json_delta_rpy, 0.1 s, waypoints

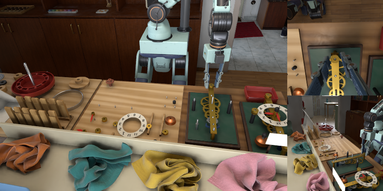R 376 291 94, 0 0 -100, -24 97 0, 32. Base. Camera 1243 195 681, -77 -20 -61, -21 98 -6

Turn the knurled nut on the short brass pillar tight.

{"arm": {"position": {"x": -0.1, "y": -0.4, "z": 0.5}, "rotation": {"roll": -0.1, "pitch": 0.0, "yaw": 30.9}}, "base": {"forward": 0.0, "left": -0.3, "turn_left": 0.0}}
